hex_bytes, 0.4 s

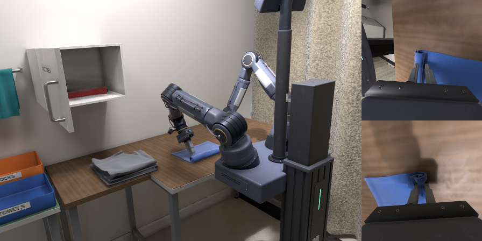R 231 644 1554, -11 98 14, 59 18 -78, 16. L 29 613 1452, 35 82 -45, -51 57 65, 17. Base. Camera 665, -2 28 96, 100 6 0

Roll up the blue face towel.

8008008007F880A7FEE0280175B7D04BD7F680DBFF800800800
